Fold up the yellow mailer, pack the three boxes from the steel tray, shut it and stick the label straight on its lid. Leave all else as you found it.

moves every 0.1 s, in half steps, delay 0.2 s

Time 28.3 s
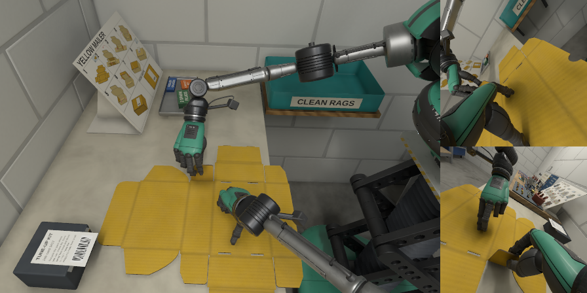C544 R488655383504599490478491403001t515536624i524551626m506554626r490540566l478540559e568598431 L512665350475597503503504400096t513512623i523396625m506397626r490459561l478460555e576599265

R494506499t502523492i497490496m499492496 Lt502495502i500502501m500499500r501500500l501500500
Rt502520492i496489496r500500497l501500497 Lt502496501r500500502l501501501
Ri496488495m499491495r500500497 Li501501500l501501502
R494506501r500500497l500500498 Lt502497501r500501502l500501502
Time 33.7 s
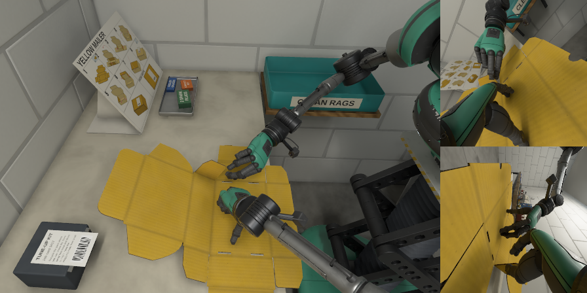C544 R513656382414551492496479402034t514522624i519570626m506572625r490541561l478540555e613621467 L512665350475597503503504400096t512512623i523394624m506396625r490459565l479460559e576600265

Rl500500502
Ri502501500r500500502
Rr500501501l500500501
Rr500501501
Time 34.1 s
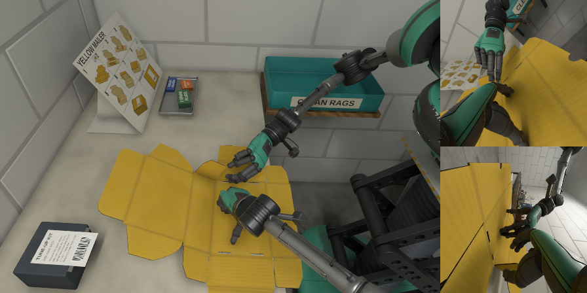C544 R513656382414551492496479402045t515517624i524577625m506576626r490540565l478539559e613621467 L512665350475597503503504400096t512512622i523394624m506396625r490459565l479460559e576600265

Rr500501501
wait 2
R526478499501500496500
R556458497500502492500
R572454492491504483500
R567472489481508473500
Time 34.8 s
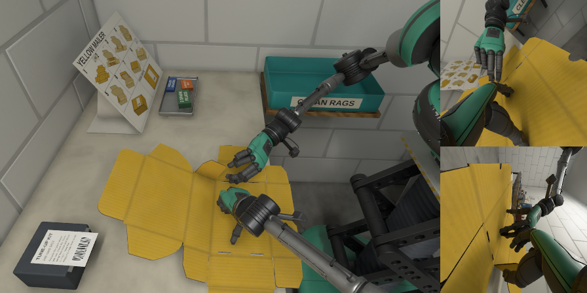C544 R516653382415552493496479402045t515517624i524577625m506576626r490540566l478539560e617621469 L512665350475597503503504400096t512512622i524395624m506396625r490459565l479460559e576600265

R559486487475510464500
R552498486472510461500
R548502487472510461500
R548504487470512461500
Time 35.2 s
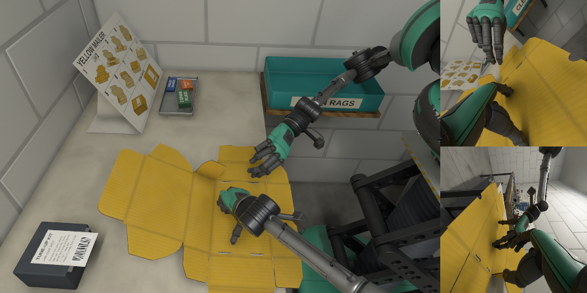C544 R530648380426566489486469406045t515517624i524577625m506576626r490540566l478539560e625621470 L512665350475597503503504400096t512512622i523394624m506396625r490459565l479460559e576600265

R548504487470512461500
R548506487470510459500
R546504487472510461500
R546506487472512461500
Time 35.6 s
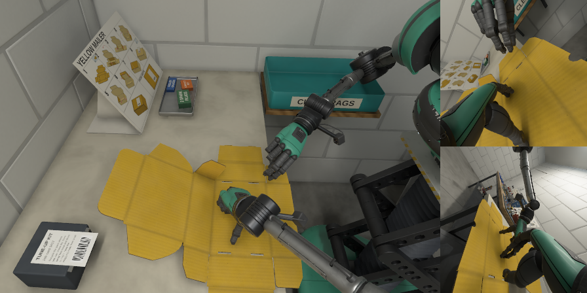C544 R542649377444580479469456416045t515517624i524577625m506576626r490540566l478539560e631622471 L512665350475597503503504400096t512512623i523394624m506396625r490459565l479460559e576600265

R548512487470512463500
R544526487468514470500
R529560490469520488500
R509590494471526508500
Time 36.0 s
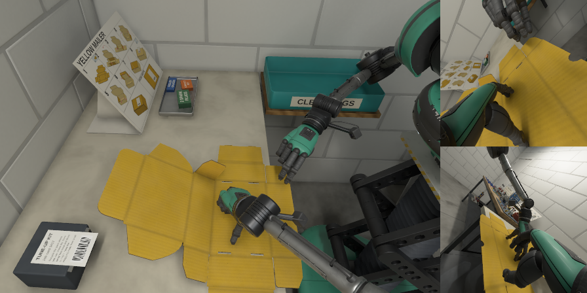C544 R554651373465586463449450430045t515517624i524577625m506576626r490540566l478539560e639622470 L512665350475597503503504400096t512512623i523394624m506396625r490459565l479460559e576600265

R477592498479524516500
R451564499487518515500
R453518499494516509500
R475480497498516502500
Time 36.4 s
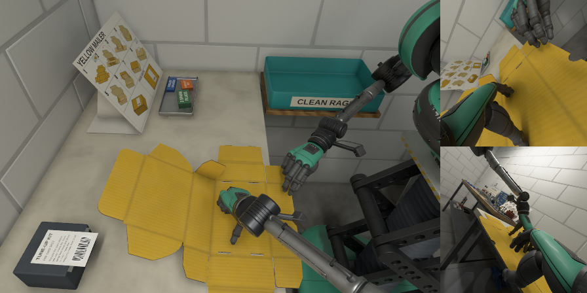C544 R551666372454577456443436448045t515517624i524577625m506576626r490540566l478539560e647628462 L512665350475597503503504400096t512511623i523394624m506396625r490459565l479460559e576600265

R485452497503522495500t499501500
R477444498508528490500 L499526496
R462448501513532483500t499504500e550548338
R447456502516532477500t499506500e506542344
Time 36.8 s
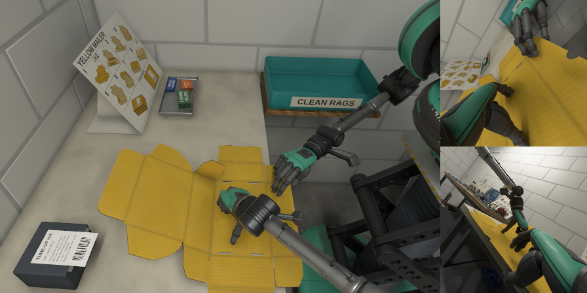C544 R547661372449577461437436455049t516513624i524577625m506576626r490540566l478539560e657635446 L512665350475597503503504400096t512512623i523394624m506396625r490459565l479460559e576600265

R437466502517532470500t499508500e456538376 L501528496
R431474503516532468500t499509500e417532416
R431488503516530466500t499509500e394526449
R432498505514526467500t499511499e384516471
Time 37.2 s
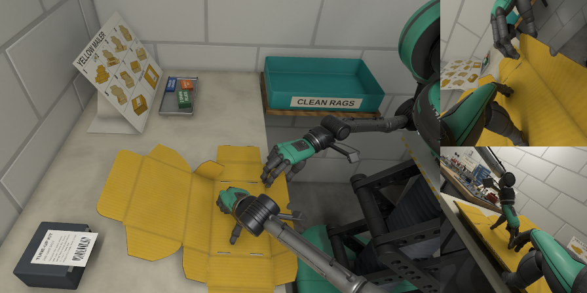C544 R538654373456588480420452465049t515512625i524577625m506576626r490540566l478539560e652643421 L511665350474597503503504400096t512511622i522394624m505396625r490459565l479460559e576600265

R436508506512522465500t499513499e384506488
R442518505512518465500t498514499e389498495
R450524506510514468500t498513499e398492501 L504528497
R458526504509512472500e416490506
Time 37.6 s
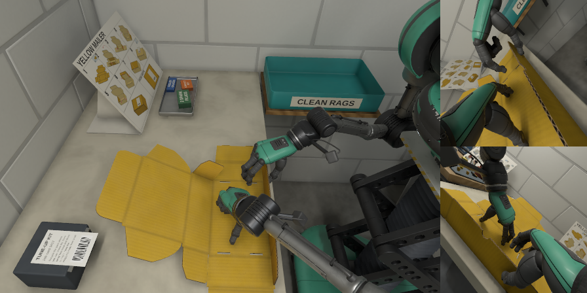C544 R527655375479598494405478478047t515515625i524577625m506576626r490540566l478539560e630645417 L511665350474597502504504400096t512511622i522394624m505396625r490459565l479460559e576599265

R473518505504508481500e447492508
hold
hold
hold
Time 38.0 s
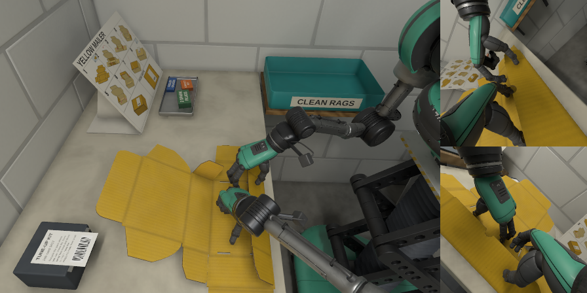C544 R522658375492600498402492482046t515516625i524577625m506576626r490540566l478539560e619643418 L511665350474597503504504400096t511511622i522394624m505396625r490459565l479460559e576600265

R500496500502504498500t500504499i500495500m500494499
R506490497503510493500t500502500m500494500e488498500
R511484492502512491500t500501500i500495500e482496501
R515486491502512489500t501501500i500495500m500495500e482496503
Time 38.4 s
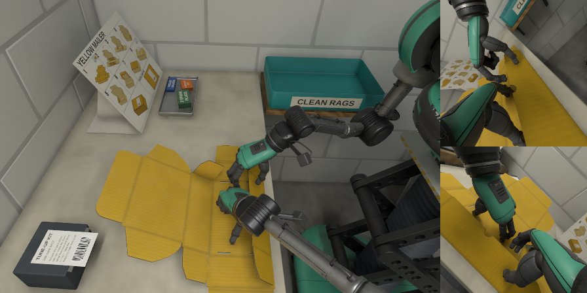C544 R523657374494600499401494485042t514516624i524573625m506572625r490540566l478539560e618643417 L511665350474597503504504400096t511512622i522394624m505396625r490459565l479460559e576600265

R518490490502512489500i500495500m500495500e485496499
R520494490502512489500t501502500i500495500m500495500e487496498
R522498488502512487500i500495500m500495500e490496500
R522498490502512487500i500495500m500495500e490496500
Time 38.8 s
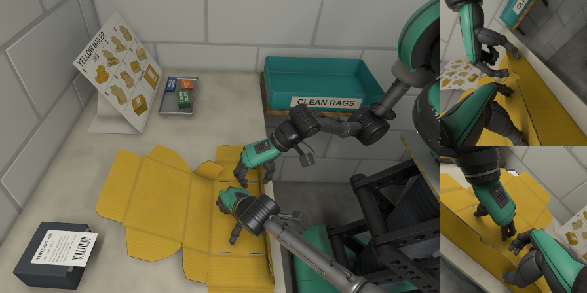C544 R528655372501600500400501493038t514514625i524568625m506567625r490540566l478539560e615643417 L511665350474597503504504400096t511512622i522394624m505396625r490459565l479460559e576600265

R524500489502512487500i500495500m500495500e490498500
R524502489502512487500i500495500m500495500e492498500
R520502490500510490500i500495500m500495500e490498500
R513502491500508492500i500495500m500495500e490496502
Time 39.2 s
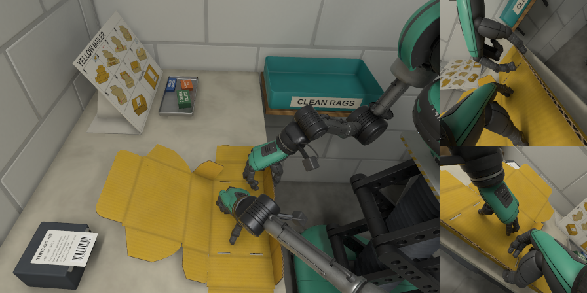C544 R534655370509600501400509502030t514516625i524562625m506561626r490540566l478539560e613642417 L511665350474597503504504400096t511512622i522394624m505396625r490459565l479460559e576600265

R507502495i500495500m500495500
Ri500495500m500494500
Ri500495500m500494500
Ri500495500
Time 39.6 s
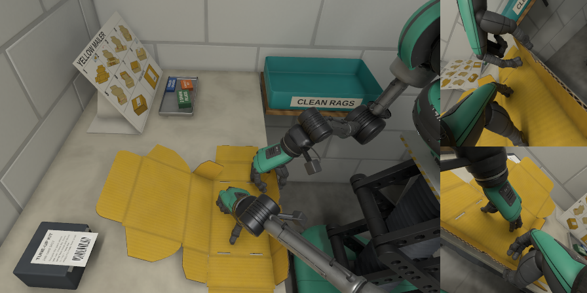C544 R536655369512599500401512505024t515516625i524556626m506554626r490540566l478539560e612641417 L511665350474597503504504400096t511512622i522394624m505396625r490459565l479460559e576599265

R496502501t501516498i499495498m500495497r500500499l500500499
Rt500507500i500497500m500500499r499500500l501500500
Rt501509499i499498499m500498499r499500500
Rt502519495i498491497m499492497r500500498l500500499
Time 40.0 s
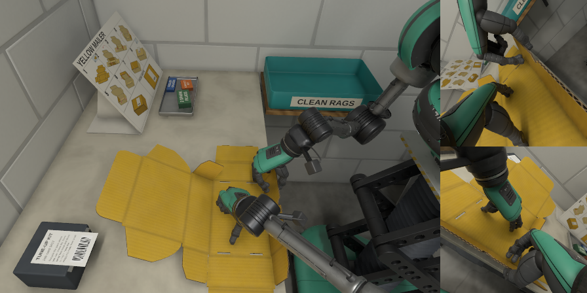C544 R536655369512599500401512505010t515525624i524550625m506549624r490540565l479539559e612641417 L511665350474597503504504400096t511512622i522394624m505396625r490459565l479460559e576599265

Rt504534487i495484492m498484491r500500497l500500497
Rt505538482i495483490m498483488
Rt504534483i495486491r500500497l501501497
Rt505537482i494483491m497480488r500500497
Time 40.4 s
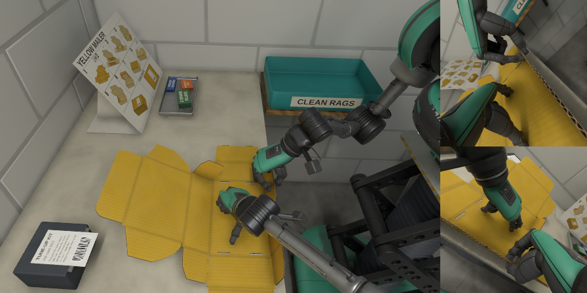C544 R536655369512599500401512505000t516532623i522545623m506546623r490540563l479539557e612641417 L511665350474597503504504400096t511512622i522394624m505396625r490459565l479460559e576599265

Rt505536482l501501498
Rm497480487r500500497l500500498
Rm497480486l500500498
hold
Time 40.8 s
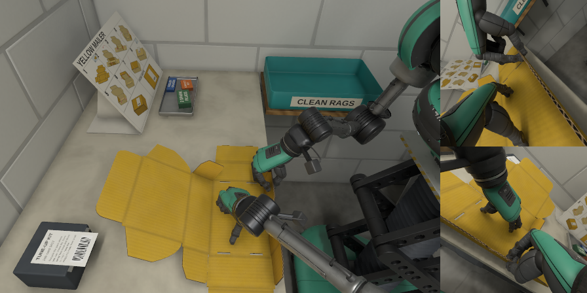C544 R535654369511599500401511505000t516532623i523545624m506546624r490540560l479540555e612641417 L511665350474597503504504400096t511512622i522394624m505396625r490459565l479460559e576599265

Rr500501498l500501498
R498506500
R494512499
R490514500r500501499l500501499
R488516500
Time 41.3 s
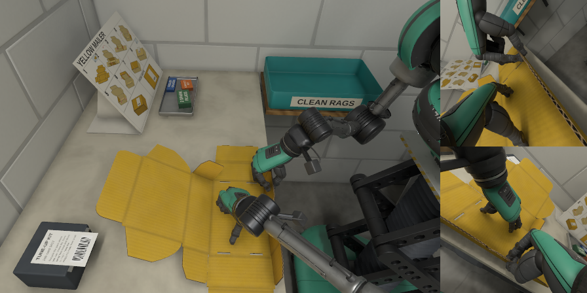C544 R535655369511599500401511505000t516532623i522544623m506545624r490541557l478541552e612641417 L511665350474597503504504400096t511512622i522394624m505396625r490459565l479460559e576599265

R488518500
Rr500501499
hold
hold
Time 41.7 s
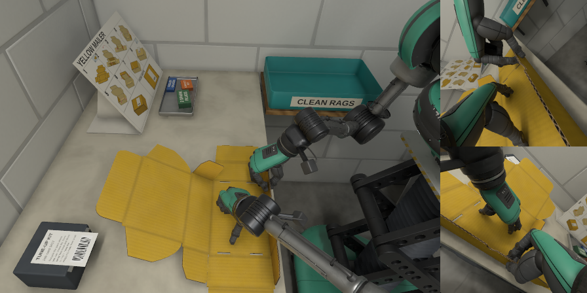C544 R533655369512599500401512505000t515532623i522543623m506544623r490542557l478542551e611641417 L511665350474597503504504400096t511512622i522394624m505396625r490459565l479460559e576600265

L498472498t504487504i502511503m501508501r500500499l500500499
L501438496497500496500t504470506i501519504m501516501r500500498l500500498
Rt505537481i494484491m497483489r499501500 L504406487502492498500t504455502i500526503m500524499r500500497
L519410474505482495500t503456497i499523500m500521498r500500497l501500498
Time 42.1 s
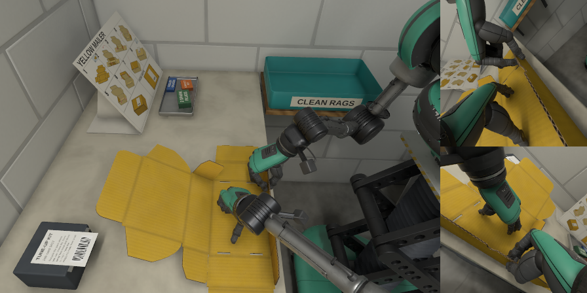C544 R533655369512599500401512505000t515532623i522543623m506543623r490542556l478542551e611641417 L511660350475597502504503400081t514500626i523404627m506403626r490459564l479460558e576597264

R502516502 L528428458511470494500t500522496i501489497m500499499r500500503l500501503
L524466467509476494500t499532498i501487498m501497501
Lt499527498i501492498m500498501l500500503
Lt500502497i500508499m500503500
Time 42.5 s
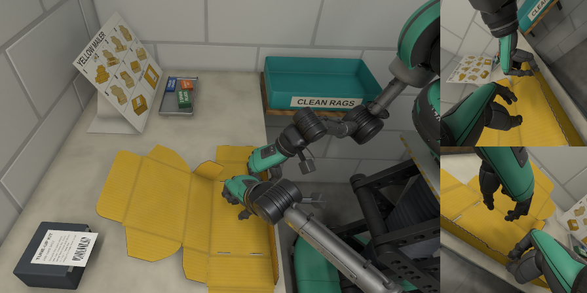C544 R533655369512599500401512505000t515531623i522542623m506543623r489543556l478542551e610641417 L517646343478597503520508402069t515496626i523408626m506415625r490460565l478461560e582592254

L496502501t500494499i500509500
L498500500
L500498498500498500500t500496500m500502500
L505490493504490497500t501479498i500509499m500510498r500500498l500500498
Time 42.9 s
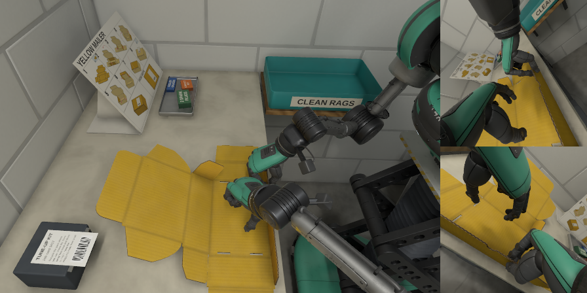C544 R533655369512599500401512505000t515531623i522542623m506543623r489543556l478542551e611641417 L517646343478598503520508402059t515492624i523417626m506418625r490459566l479461560e582591254

L511480482507480497500t500498500i500501500m501500500r500501500l501500500
L525480461511468494500t499501500i500499500m500497501
L538488444515458491500m500494501r500500501l500500501
L545492436517454491500
